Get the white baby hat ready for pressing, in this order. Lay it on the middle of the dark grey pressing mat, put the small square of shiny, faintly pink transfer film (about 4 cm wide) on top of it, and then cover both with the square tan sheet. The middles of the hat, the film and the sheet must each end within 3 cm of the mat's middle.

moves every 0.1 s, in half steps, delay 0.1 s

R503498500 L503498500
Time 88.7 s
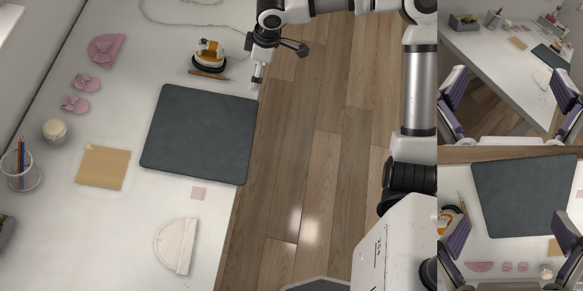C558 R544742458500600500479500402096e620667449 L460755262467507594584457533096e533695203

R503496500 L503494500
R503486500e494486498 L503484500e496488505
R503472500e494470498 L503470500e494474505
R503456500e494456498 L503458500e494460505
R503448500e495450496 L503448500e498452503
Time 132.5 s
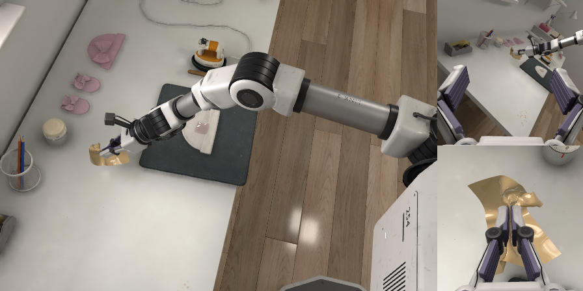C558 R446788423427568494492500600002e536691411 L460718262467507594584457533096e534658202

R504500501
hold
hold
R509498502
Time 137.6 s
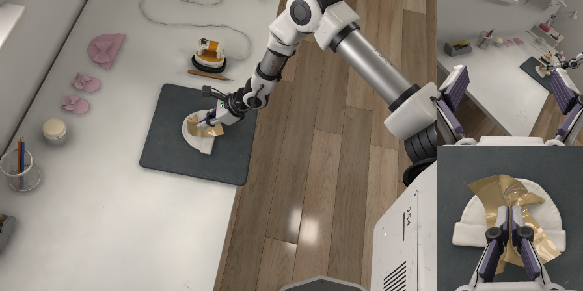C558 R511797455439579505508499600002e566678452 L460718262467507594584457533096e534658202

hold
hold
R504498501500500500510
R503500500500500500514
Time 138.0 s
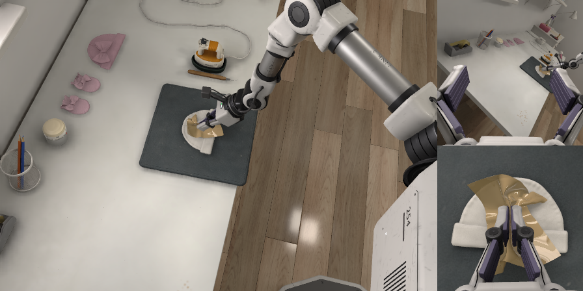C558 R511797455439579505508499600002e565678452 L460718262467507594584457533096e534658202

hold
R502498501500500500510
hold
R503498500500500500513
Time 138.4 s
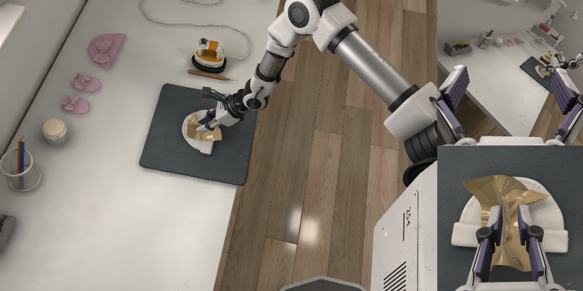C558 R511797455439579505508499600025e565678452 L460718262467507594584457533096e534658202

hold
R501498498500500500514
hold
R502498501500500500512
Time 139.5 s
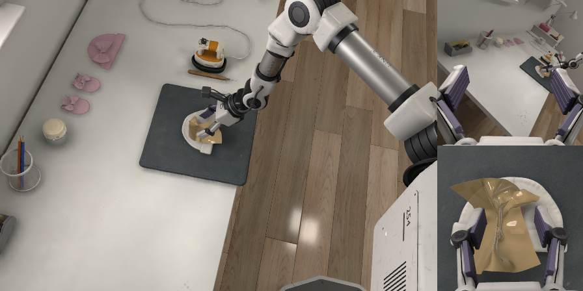C558 R511797455439579505508499600060e565678452 L460718262467507594584457533096e534658202

R503488500
R501488498
R501492498
hold
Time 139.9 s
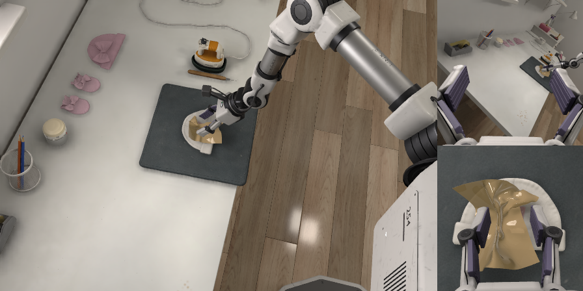C558 R511796455439579505508499600050e566677452 L460718262467507594584457533096e534658202

hold
R503498500499500502486
hold
hold
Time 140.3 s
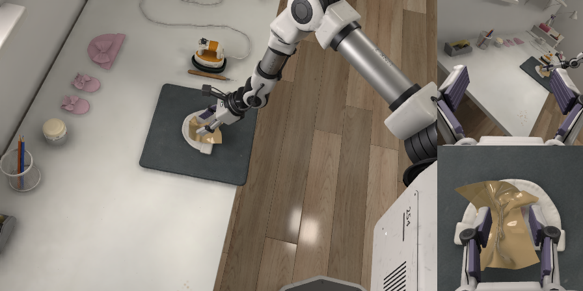C558 R511795455439579505508500600040e566677453 L460718262467507594584457533096e534658202

hold
R503498500500500500488
hold
hold
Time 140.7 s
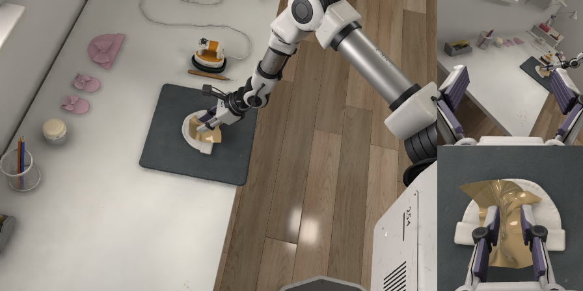C558 R511795455439579505508500600024e567677453 L460718262467507594584457533096e534658202

hold
R500500500500500500489
R500502500
R503504500
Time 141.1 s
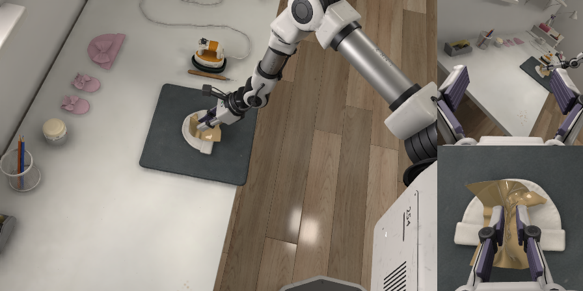C558 R511796455439579505508500600013e566677453 L460718262467507594584457533096e534658202

R503506500
hold
R501502498
hold
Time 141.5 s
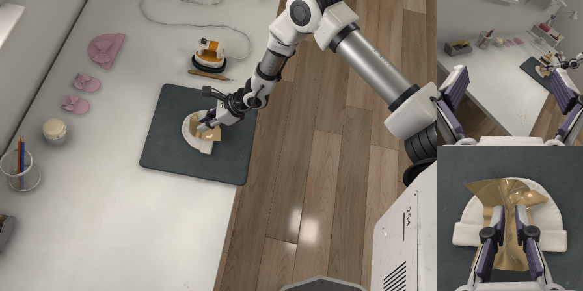C558 R511797455439579505508500600013e566678452 L460718262467507594584457533096e534658202

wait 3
R502500501
hold
R503502500
R503500500
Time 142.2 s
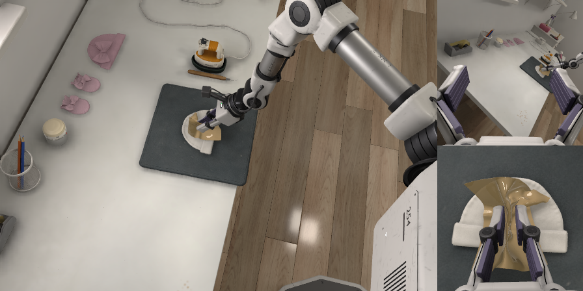C558 R511797455439579505508500600013e565678452 L460718262467507594584457533096e534658202

R503500500
hold
R503500500
R503502500
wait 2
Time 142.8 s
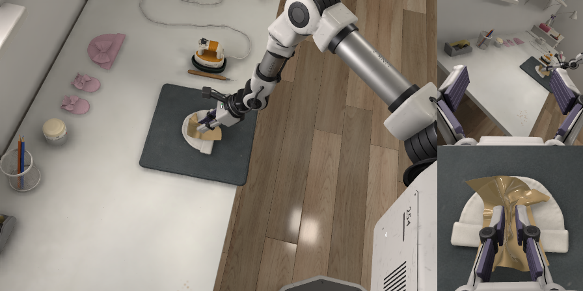C558 R511798455439579505508500600013e565679452 L460718262467507594584457533096e534658202

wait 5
R502500501
hold
R501502498
R501500498
hold
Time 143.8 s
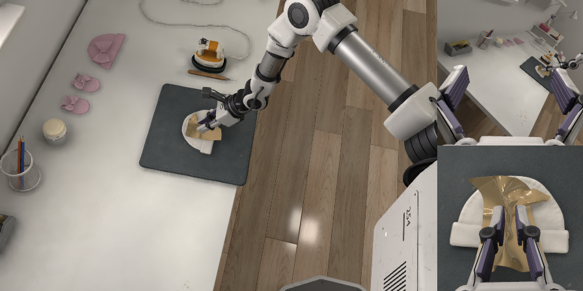C558 R511798455439579505508500600013e565679452 L460718262467507594584457533096e534658202

R502500501
hold
hold
hold
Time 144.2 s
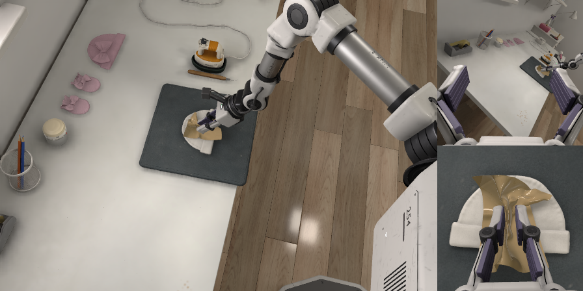C558 R511799455439579505508500600013e565679452 L460718262467507594584457533096e534658202

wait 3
R503500500
R503502500
hold
R503502500
hold
hold
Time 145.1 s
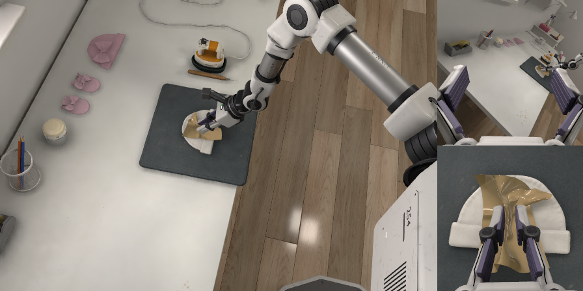C558 R511799455439579505508500600013e564680452 L460718262467507594584457533096e534658202

hold
R502502501
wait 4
R503502500
R503502500500500500505
hold
R503502500500500500511
hold
R503502500501500498517
hold
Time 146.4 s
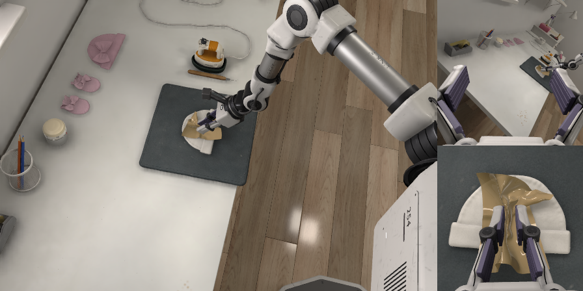C558 R511799455439579505508500600013e564680452 L460718262467507594584457533096e534658202

R503502500500500500516
hold
R502502501500500500506
hold
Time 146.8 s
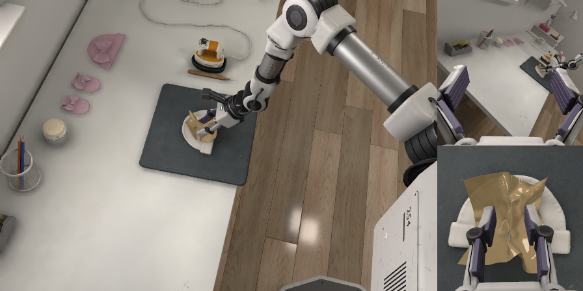C558 R511799455439579505508499600036e564680452 L460718262467507594584457533096e534658202

hold
R503502500
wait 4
R503502500500500500506
hold
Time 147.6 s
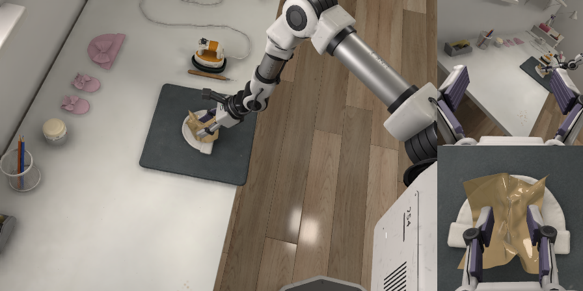C558 R511799455439579505508499600042e564680451 L460718262467507594584457533096e534658202

R503504500500500500508
hold
R501502498498500499505
hold
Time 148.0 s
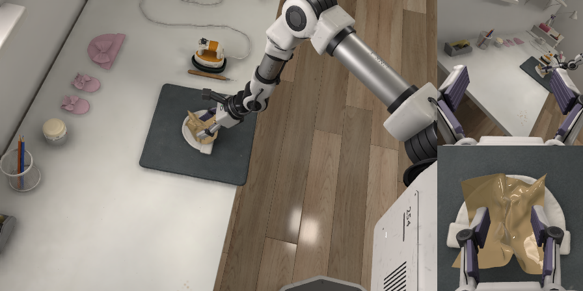C558 R511800455438579506508499600052e564680451 L460718262467507594584457533096e534658202

R503502500500500500505
R503502500
R503504500500498500506
hold
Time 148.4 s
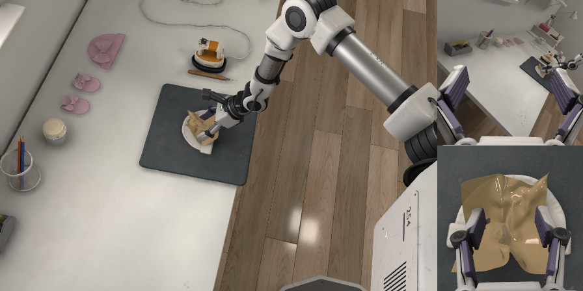C558 R511800455439579505508499600062e564681451 L460718262467507594584457533096e534658202

hold
hold
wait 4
R504494498
R507488498
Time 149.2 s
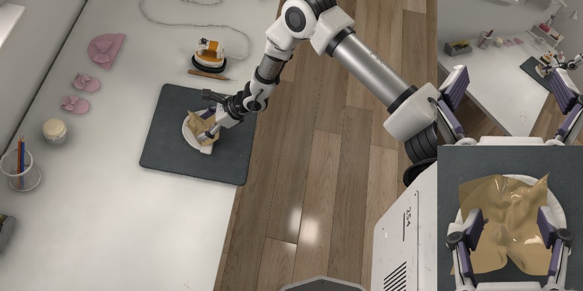C558 R511800455439579505507500600067e564681451 L460718262467507594584457533096e534658202

R512478497
R518468499500502500500
R523456500
R527450498
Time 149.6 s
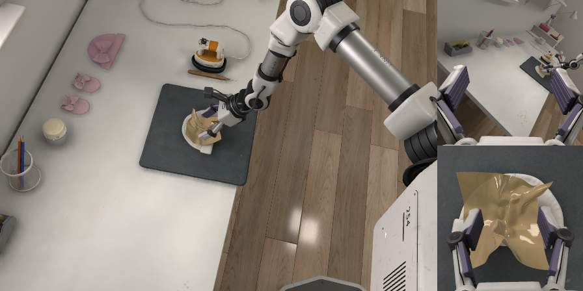C558 R513797455439579505508499600068e567677453 L460718262467507594584457533096e534658202

R527442498
R521436499
R514440498
R508450499
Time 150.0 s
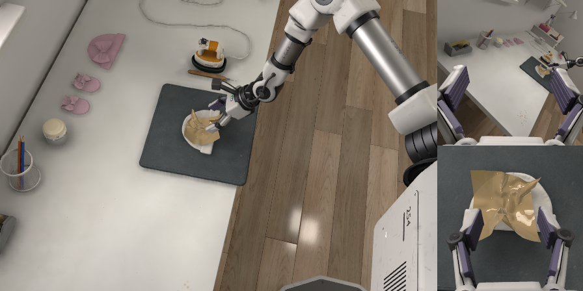C558 R518786455439579505508499600068e579670459 L460718262467507594584457533096e534658202

R506470499
hold
hold
hold
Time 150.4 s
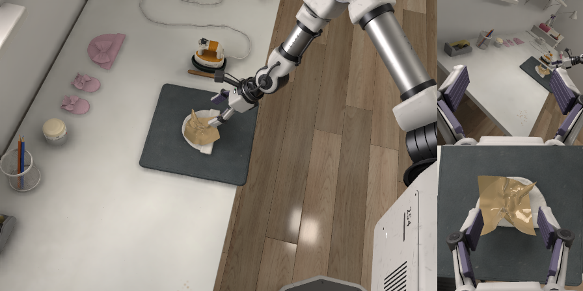C558 R518779454439579505508500600068e585666462 L460718262467507594584457533096e534658202

R504494498500488503482
R504490495499478504500
R501490496500470507500
R499494494500470507500
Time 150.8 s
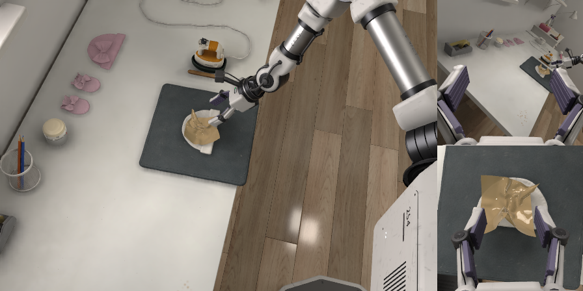C558 R518779454438578501501500600052e588666463 L460718262467507594584457533096e534658202

R496494495500468507500
R496496495498466506500
R496496495499466504500
R498496493499464504500
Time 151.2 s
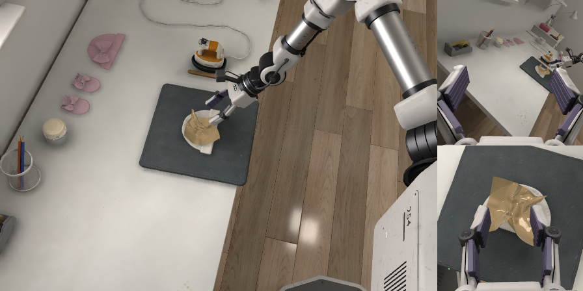C558 R517778453435575487479500598050e591668465 L460718262467507594584457533096e534658202

R497496490499464504500
R497498490499462502500
R494500491499462502500
R494500491500460500500
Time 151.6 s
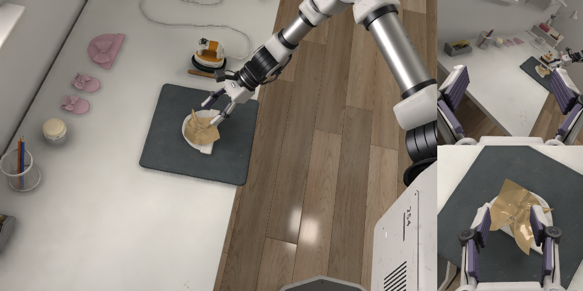C558 R516778452439574471457499590050e589670465 L460718262467507594584457533096e534658202

R494500491501460498500
R496500492501460498500
R495500494502462497500
R493502492502462497500
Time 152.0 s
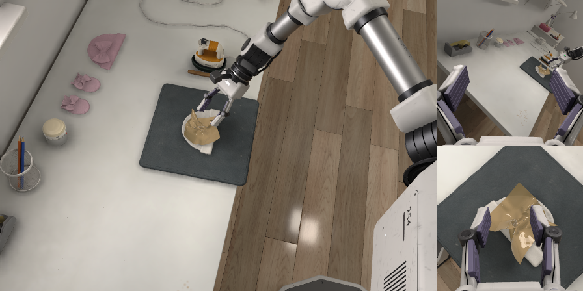C558 R514778451449574456434499576050e582671462 L460718262467507594584457533096e534658202

R493502492504462495500
R494504491505464496500
R494502491505464496500
R494502491508464496500
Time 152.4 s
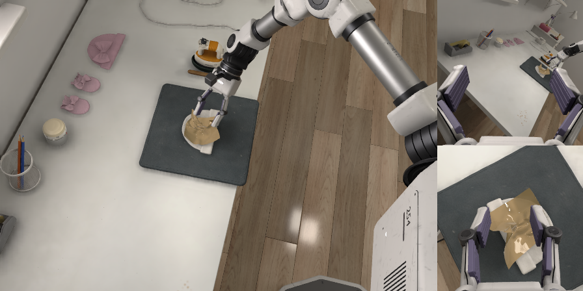C558 R513779449464576447417500556050e574673457 L460718262467507594584457533096e534658202

R493504492508464496500
R493504492508466496500
R493506492508468496500
R493504492510470497500
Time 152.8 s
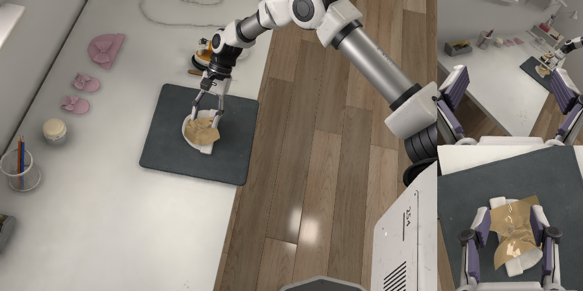C558 R511780448479580444406500535050e566675452 L460718262467507594584457533096e534658202

R496504492508472499500
R498504493508474499500
R500510497506482499500
R501518498
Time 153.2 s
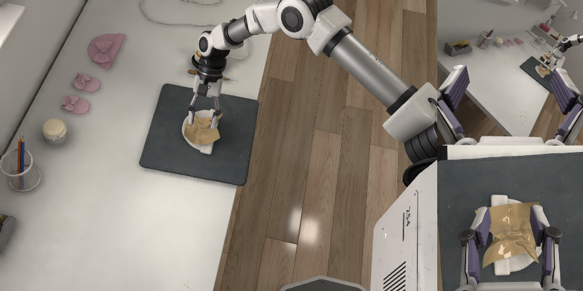C558 R510781446491583445401500516050e560677447 L460718262467507594584457533096e534658202

R503524500
R503524500
hold
R503504500
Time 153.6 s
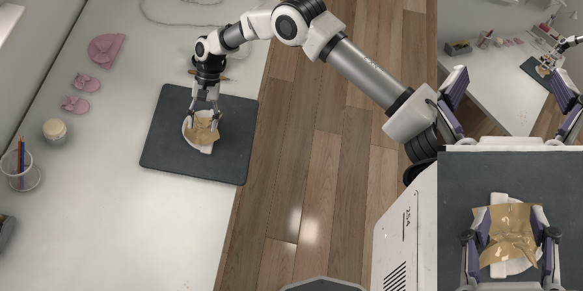C558 R510785446494584446401500512050e558681446 L460718262467507594584457533096e534658202

hold
hold
R502502501500500500503
R502506501500502500500
R503510500499502502504
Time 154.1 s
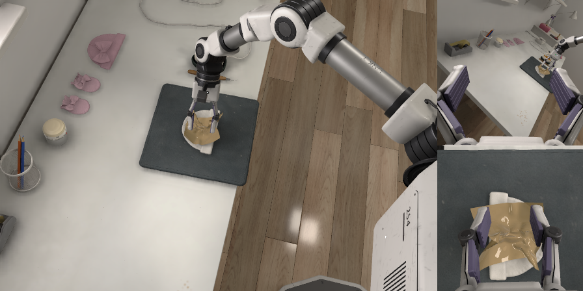C558 R510786446493584446401500512050e558682446 L460718262467507594584457533096e534658202

R503510500
R503510500
R500510500
R501512498500500500504
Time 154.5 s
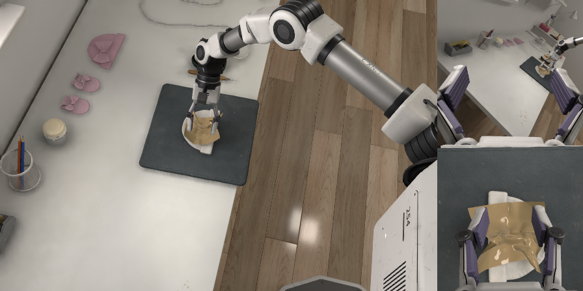C558 R510788446493584446401500513054e557684446 L460718262467507594584457533096e534658202

R503512500
R503512500
R502510501
R503510500502500501504
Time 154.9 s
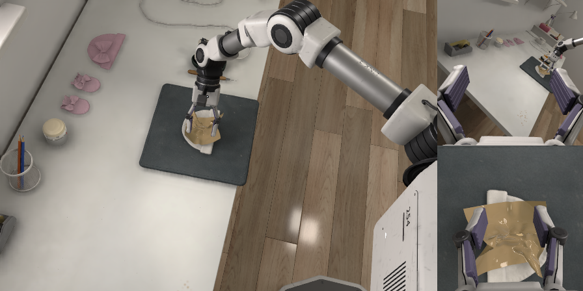C558 R510791446493584446401500513058e557686445 L460718262467507594584457533096e534658202

R503512500
R503512500
R502512501
R501510498500500500504
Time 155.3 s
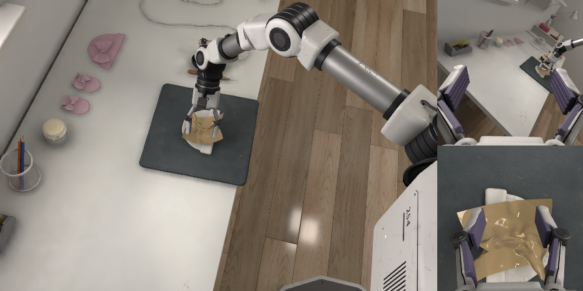C558 R510794446492584446401499513062e556688445 L460718262467507594584457533096e534658202

R503510500
R503510500
R502512501
R501512498500500500504
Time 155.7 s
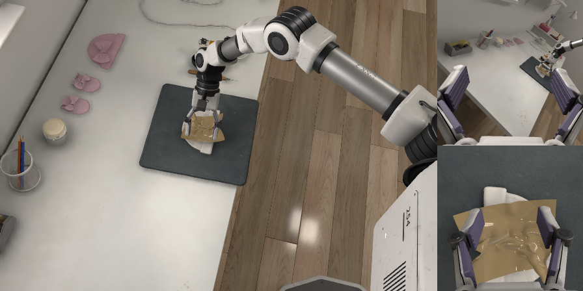C558 R510796446493584446401500513066e555691445 L460718262467507594584457533096e534658202

R503512500
R503510500
R502510501
R503510500
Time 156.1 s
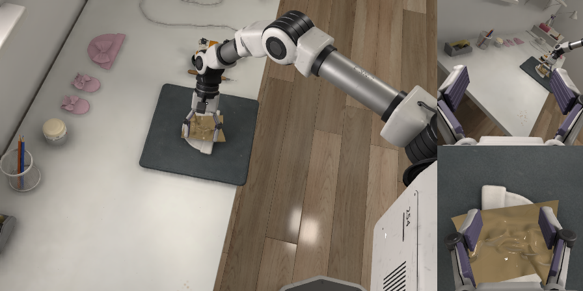C558 R510799446493584446401500513070e555693444 L460718262467507594584457533096e534658202

R503506500
R503502500500500500503
R503498500500500500503
R503500500500500500503
